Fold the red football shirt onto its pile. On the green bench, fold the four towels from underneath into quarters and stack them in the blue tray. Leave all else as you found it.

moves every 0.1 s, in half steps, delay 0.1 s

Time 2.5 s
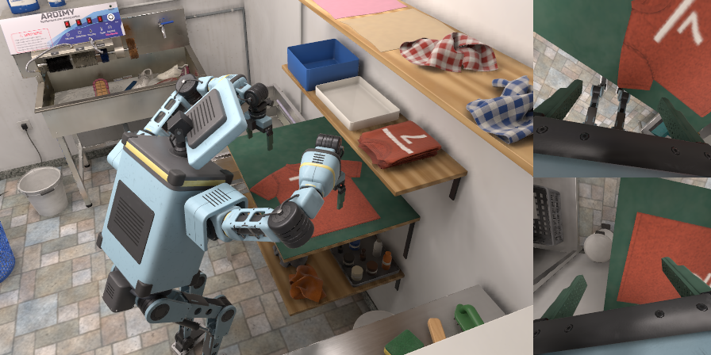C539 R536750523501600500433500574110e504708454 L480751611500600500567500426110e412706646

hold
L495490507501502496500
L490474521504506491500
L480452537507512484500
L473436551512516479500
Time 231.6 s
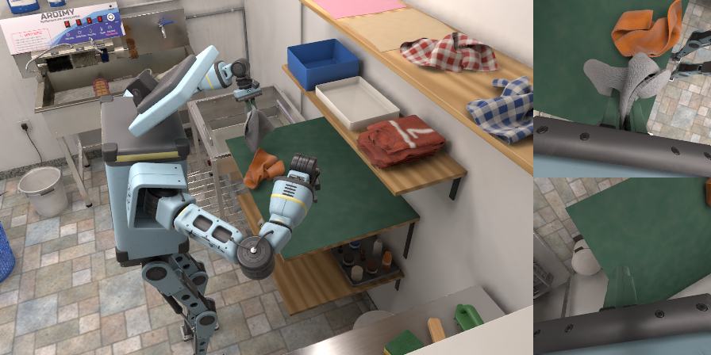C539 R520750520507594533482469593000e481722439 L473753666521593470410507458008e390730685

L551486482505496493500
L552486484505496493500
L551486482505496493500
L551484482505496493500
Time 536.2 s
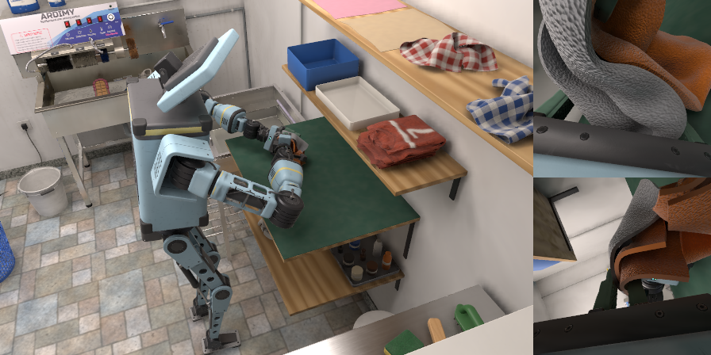C539 R505761637507516598485598486015e502744506 L516785647588524459460584464108e404753707

R510488498 L495500503
R512488499 L493500504
R513488501 L493500504
R511488502 L491500504
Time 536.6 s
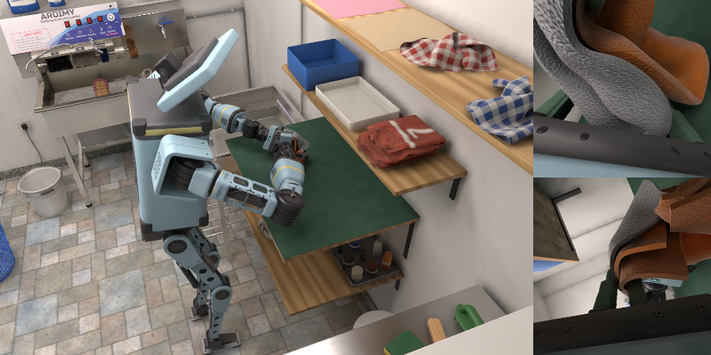C539 R507759636507516598485598486015e503741506 L515785647588524458460584464108e403753707

R511490502
R509494502 L497500503
hold
hold
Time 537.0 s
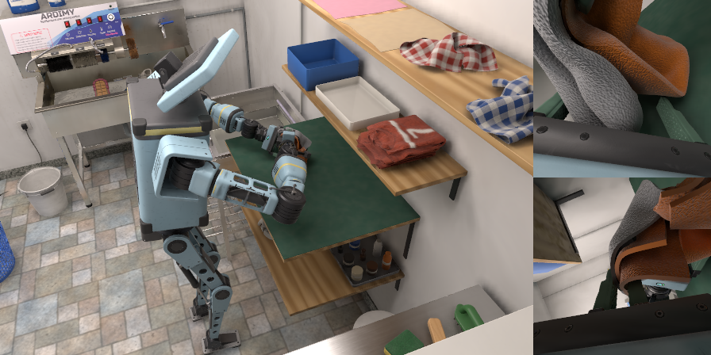C539 R509758637507516598485598485015e504739506 L514785648588524459460584464108e401753708

R500498500
hold
hold
hold
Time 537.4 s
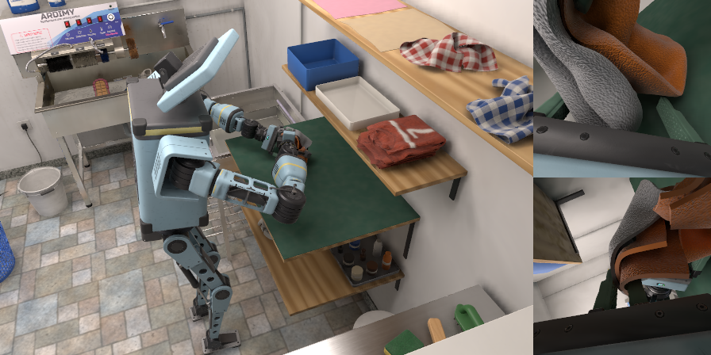C539 R509757637507516598485598486015e504739507 L514785648588524459460584464108e401753708

hold
hold
hold
hold
hold
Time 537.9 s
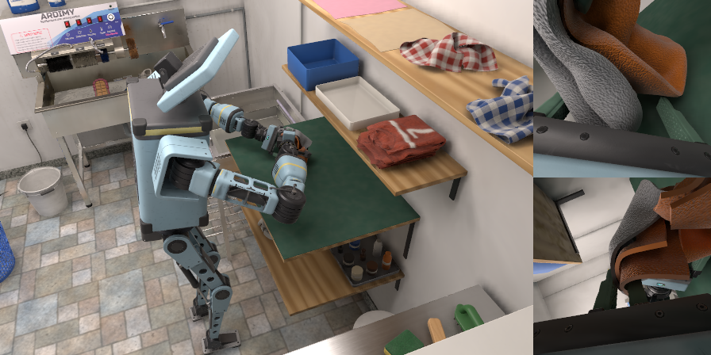C539 R509757637507516598485598486015e504739507 L514785648588524459460584464108e401753708

hold
hold
hold
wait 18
L505500497
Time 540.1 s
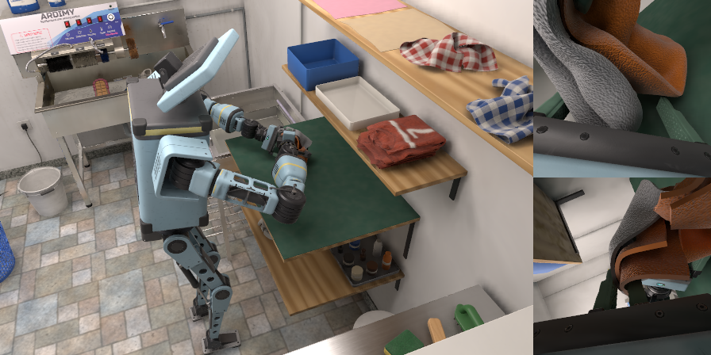C539 R509757637507516598485598486015e504739507 L514785648588524459460584464108e401753708

L511500493
R500504502 L513500493
R501508504 L513500495
R499514504 L511500495
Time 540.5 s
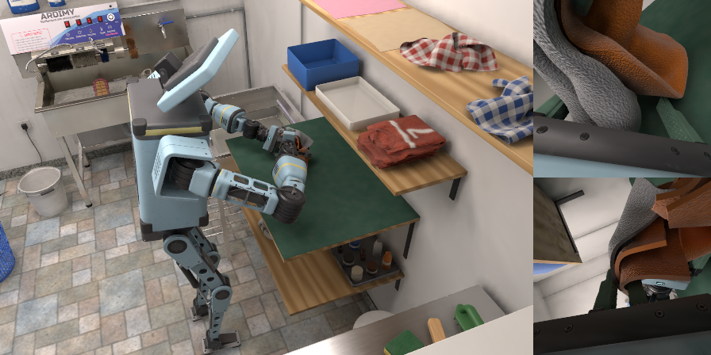C539 R509758637507516598485598485015e504739507 L516786647588524458460584464108e403753707

R498520502
R498526500 L502502500
R498528498
R497532497
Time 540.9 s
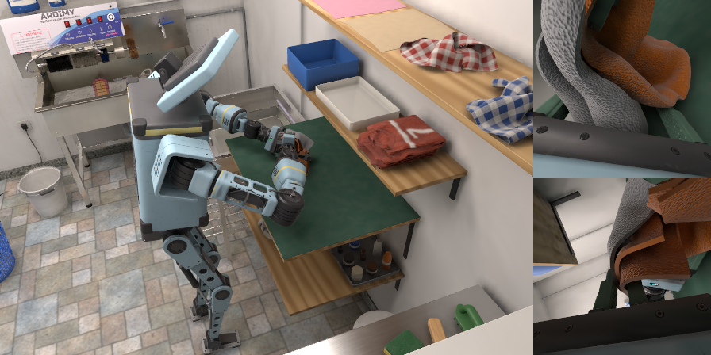C539 R509762638507516599485598486015e502743507 L517786646588524459460584464108e405753707

R497530495
R496528493
R495528489
R495528487
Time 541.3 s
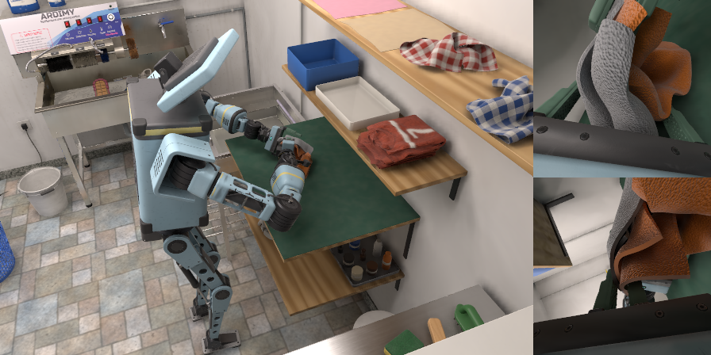C539 R508769636507516599485598486015e500748507 L517786646588524458460584464108e405753707

R495526487
R496520491
R499514494
R499506496
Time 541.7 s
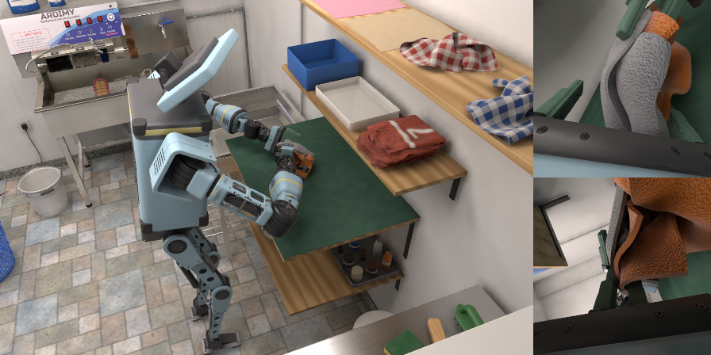C539 R507774634507515599485598486015e497752504 L517786646588524459460584464108e405753707

R500502498
hold
hold
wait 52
R504498499500496500500
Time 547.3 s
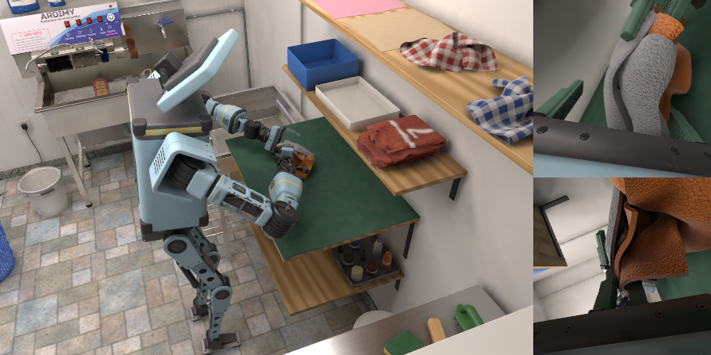C539 R507775634507515599485598486015e496753504 L517786646588524459460584464108e405753707

R510498498500492500500
R518498496500488500500
R521498493500486502500
R523494493500484500500
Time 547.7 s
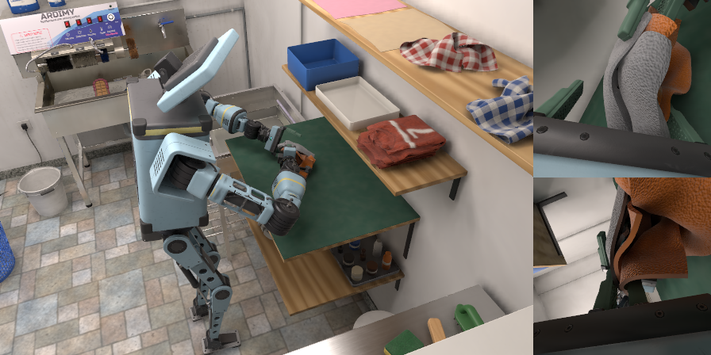C539 R509774633502516599486598485015e499749504 L517786646588524459460584464108e405753707

R523496491500482500500
R523496493500482500500
R523498493500484500500
R521498491500482500500
